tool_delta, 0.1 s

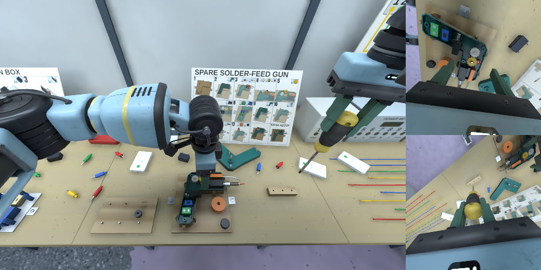R 263 196 219, -1 100 -1, -94 0 33, 31. L 3 406 251, -1 100 0, -7 0 100, 81. Base. Head 0 45. Camera 498, 0 71 71, 100 0 0

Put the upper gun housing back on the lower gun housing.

R500500500500500500469 L487514494500500466502 B500500500 E500499
